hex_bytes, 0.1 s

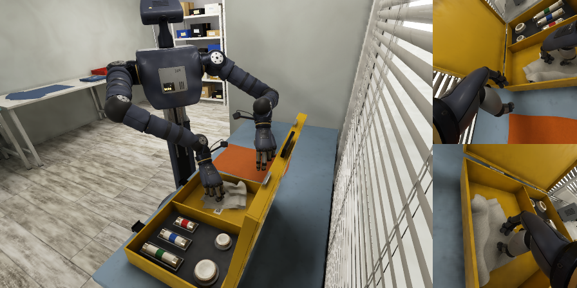R -38 596 659, 1 100 -1, 41 -2 -91, 22, tips 15 28 124, 24 65 125, 7 65 125, -10 40 66, -21 39 60. L 139 485 706, 0 100 0, 6 0 100, 44, tips 15 -17 124, 23 -76 126, 6 -77 125, -10 -40 66, -21 -39 60. Base. Camera 622, -3 48 88, 100 7 0

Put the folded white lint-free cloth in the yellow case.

7CF82D8008087F781CC4C8008008008008008008008008008008008008008008008008008008008008008A0800800800800800800800800800800800800800800800800800800
